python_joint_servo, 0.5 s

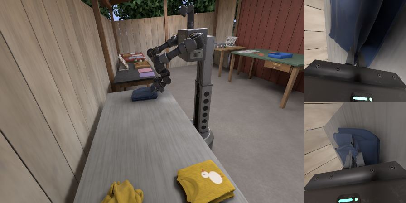R joints 71 11 -141 107 -36 -83 85, 466 -153 51, 77 1 -64, -64 -1 -77, 8. L joints 67 -15 -141 91 -84 -67 138, 463 47 51, 77 1 -63, -63 0 -77, 8. Torso joints 877. Base. Camera 544 1481 680, -4 -89 -45, -99 9 -9
right.servo_j([1.236, 0.186, -2.463, 1.869, -0.627, -1.443, 1.486])
right.gripper.move(0.008)
left.servo_j([1.174, -0.270, -2.464, 1.589, -1.467, -1.176, 2.407])
left.gripper.move(0.008)
torso.move(0.877)
base.move(0.000, 0.000, 0.000)

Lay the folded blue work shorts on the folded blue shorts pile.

right.servo_j([1.207, 0.225, -2.399, 1.887, -0.657, -1.462, 1.448])
right.gripper.move(0.006)
left.servo_j([1.202, -0.320, -2.529, 1.621, -1.468, -1.113, 2.497])
left.gripper.move(0.002)
torso.move(0.876)
